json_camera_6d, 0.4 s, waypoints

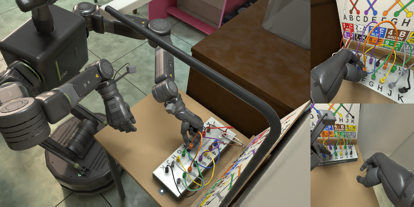R -77 76 883, 37 52 77, 17 77 -61, 8, tips 15 31 124, 15 63 125, 6 44 74, -10 40 67, -21 39 60. L 133 148 918, -3 94 35, -100 -4 3, 0, tips 14 -36 124, 16 -58 126, 7 -45 63, -10 -43 56, -22 -41 51. Base. Camera 900, 0 -62 -79
{"right": {"position": [-0.077, 0.076, 0.883], "rotation": [0.914, -0.355, -0.197, 0.169, 0.775, -0.609], "gripper": 0.008, "thumb": [0.015, 0.031, 0.124], "index": [0.015, 0.063, 0.125], "middle": [0.006, 0.044, 0.074], "ring": [-0.010, 0.040, 0.067], "little": [-0.021, 0.039, 0.060]}, "left": {"position": [0.133, 0.148, 0.918], "rotation": [-0.039, 0.348, -0.937, -0.999, -0.037, 0.028], "gripper": 0.000, "thumb": [0.014, -0.036, 0.124], "index": [0.016, -0.058, 0.126], "middle": [0.007, -0.045, 0.063], "ring": [-0.010, -0.043, 0.056], "little": [-0.022, -0.041, 0.051]}, "base": [0.000, 0.000, 0.000]}

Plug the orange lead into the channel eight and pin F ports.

{"right": {"position": [-0.077, 0.076, 0.883], "rotation": [0.914, -0.354, -0.197, 0.169, 0.775, -0.609], "gripper": 0.008, "thumb": [0.015, 0.031, 0.124], "index": [0.015, 0.063, 0.125], "middle": [0.006, 0.044, 0.075], "ring": [-0.010, 0.040, 0.066], "little": [-0.021, 0.039, 0.060]}, "left": {"position": [0.149, 0.154, 0.913], "rotation": [-0.039, 0.348, -0.937, -0.999, -0.037, 0.028], "gripper": 0.000, "thumb": [0.016, -0.047, 0.121], "index": [0.018, -0.045, 0.122], "middle": [0.007, -0.045, 0.063], "ring": [-0.011, -0.043, 0.056], "little": [-0.021, -0.041, 0.052]}, "base": [0.000, 0.000, 0.000]}
